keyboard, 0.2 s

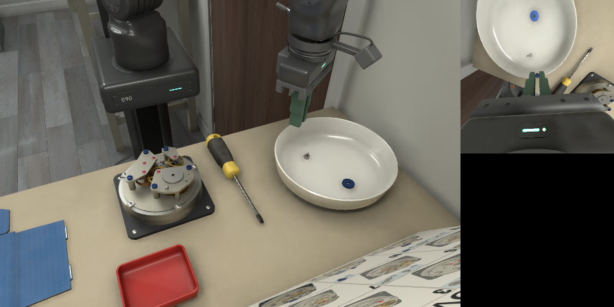R 120 378 493, 0 100 0, -55 0 -84, 8. Camera 485, 0 69 73, 100 -1 0

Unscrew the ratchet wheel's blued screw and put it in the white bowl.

> d27 f15 w13 e19 x8
